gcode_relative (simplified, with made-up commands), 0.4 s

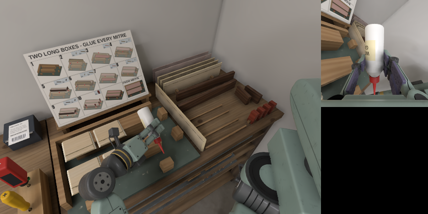R 566 -110 207, -29 -93 -22, -66 2 75, 40. Base. Camera 445 244 693, 18 -68 -71, -97 -24 -1

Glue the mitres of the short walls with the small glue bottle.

G91 G1 X-17.8 Y-17.7 Z-3.7 A10.5 B21.6 C-4.8 S33.9
